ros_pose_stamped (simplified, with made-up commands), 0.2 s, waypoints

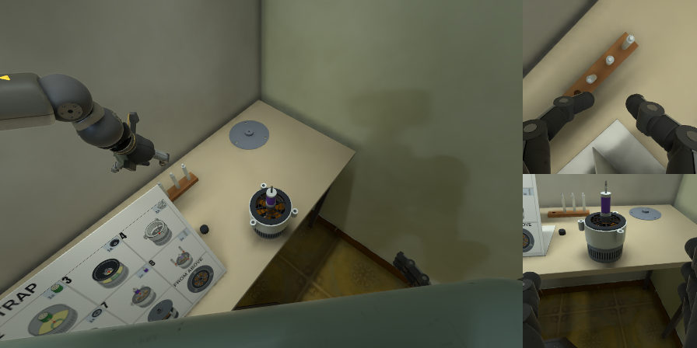R 180 -276 227, 80 55 -23, 58 -81 10, 126, tips 0 -75 145, 23 74 147, 0 74 147, -23 74 147. L 572 258 238, 35 -3 -94, -9 -100 0, 29, tips 0 24 145, 23 -102 129, 0 -22 147, -23 -102 129. Base. Camera 123 -7 775, 57 -7 -82, -11 -99 0
right_pose: {position: {x: 0.1799, y: -0.2765, z: 0.2274}, orientation: {x: -0.736, y: -0.273, z: -0.600, w: 0.151}}
right_gripper: {position: 0.1261}
right_thumb: {thumb_x: 0.0000, thumb_y: -0.0753, thumb_z: 0.1451}
right_index: {index_x: 0.0230, index_y: 0.0736, index_z: 0.1467}
right_middle: {middle_x: 0.0000, middle_y: 0.0736, middle_z: 0.1467}
right_ring: {ring_x: -0.0230, ring_y: 0.0736, ring_z: 0.1467}
left_pose: {position: {x: 0.5715, y: 0.2577, z: 0.2384}, orientation: {x: 0.983, y: -0.043, z: 0.178, w: 0.008}}
left_gripper: {position: 0.0286}
left_thumb: {thumb_x: 0.0000, thumb_y: 0.0242, thumb_z: 0.1453}
left_index: {index_x: 0.0230, index_y: -0.1025, index_z: 0.1290}
left_middle: {middle_x: 0.0000, middle_y: -0.0220, middle_z: 0.1467}
left_ring: {ring_x: -0.0230, ring_y: -0.1025, ring_z: 0.1291}
base: {forward: 0.0000, left: 0.0000, turn_left: 0.000}

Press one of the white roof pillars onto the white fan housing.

right_pose: {position: {x: 0.1801, y: -0.2764, z: 0.2273}, orientation: {x: -0.736, y: -0.273, z: -0.601, w: 0.151}}
left_pose: {position: {x: 0.5812, y: 0.2838, z: 0.2040}, orientation: {x: 0.980, y: -0.037, z: 0.197, w: 0.007}}
left_thumb: {thumb_x: 0.0000, thumb_y: 0.0241, thumb_z: 0.1453}
left_index: {index_x: 0.0230, index_y: -0.1031, index_z: 0.1285}
left_middle: {middle_x: 0.0000, middle_y: -0.0221, middle_z: 0.1465}
left_ring: {ring_x: -0.0230, ring_y: -0.1031, ring_z: 0.1285}
base: {forward: 0.0000, left: 0.0001, turn_left: 0.000}
